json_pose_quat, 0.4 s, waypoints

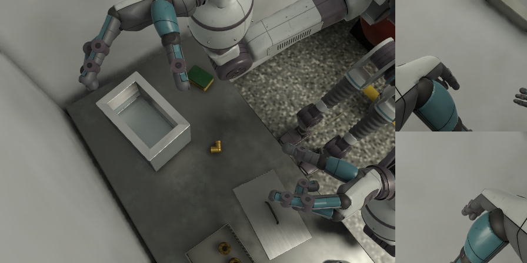R 827 -180 704, 61 77 -19, 78 -62 -4, 119, tips 21 -14 152, 30 130 154, 6 130 155. L 687 61 576, 57 -81 -13, -75 -45 -49, 72, tips 22 8 153, 22 -116 154, 8 -54 93. Camera 880 62 1129, -18 -27 -95, -83 56 0
{"right": {"position": [0.827, -0.180, 0.704], "rotation": [0.291, -0.701, -0.322, -0.565], "gripper": 0.119, "thumb": [0.021, -0.014, 0.152], "index": [0.030, 0.130, 0.154], "middle": [0.006, 0.130, 0.155]}, "left": {"position": [0.687, 0.061, 0.576], "rotation": [0.144, 0.559, -0.504, 0.643], "gripper": 0.072, "thumb": [0.022, 0.008, 0.153], "index": [0.022, -0.116, 0.154], "middle": [0.008, -0.054, 0.093]}}

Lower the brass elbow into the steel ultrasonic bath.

{"right": {"position": [0.781, -0.217, 0.616], "rotation": [0.269, -0.730, -0.329, -0.536]}, "left": {"position": [0.678, 0.039, 0.523], "rotation": [0.139, 0.519, -0.628, 0.563], "gripper": 0.054, "thumb": [0.022, -0.007, 0.154], "index": [0.022, -0.101, 0.155]}}
